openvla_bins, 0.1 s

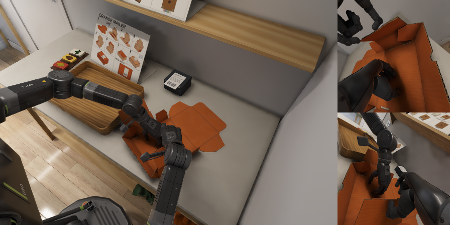R -12 116 878, -5 36 93, -14 -92 35, 27, tips 16 18 107, 16 76 108, 6 43 74, -9 40 65, -21 39 59. L -77 136 1008, -8 59 80, -90 -39 20, 36, tips 15 -21 125, 21 -72 125, 4 -73 125, -12 -73 122, -27 -75 109. Base. Camera 894, 1 -62 -78

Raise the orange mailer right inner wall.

135 129 120 124 131 123 85 128 127 128 128 128 128 128 128 128 128 128 128 128 128 128 128 128 128 128 128 128 125 128 128 128 128 128 128 128 128 128 128 128 128 128 128 128 128 128 128
